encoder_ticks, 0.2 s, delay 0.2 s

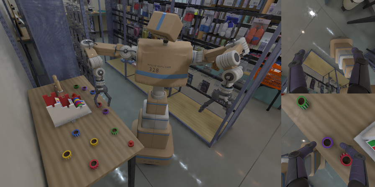R joints 35 97 -43 136 -57 -11 -137, 308 -412 74, 38 14 -92, -4 -99 -16, 65, tips 0 -41 147, 0 41 147. L joints 130 21 -125 76 -81 39 -133, 453 280 235, 0 0 -100, 0 -100 0, 126, tips 0 75 146, 0 -74 147. Torso joints 497. Base. Camera 1060 -108 772, -80 -4 -60, -8 100 5
2447,3147,1554,3594,1400,1918,484,65,0,-41,147,0,41,147,3526,2290,621,2916,1127,2491,532,126,0,75,146,0,-74,147,497,0,0,2048

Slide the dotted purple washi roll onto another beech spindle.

2451,3096,1585,3589,1331,1913,315,65,0,-41,147,0,41,146,3526,2290,621,2916,1127,2491,532,126,0,75,146,0,-74,147,497,0,0,2048
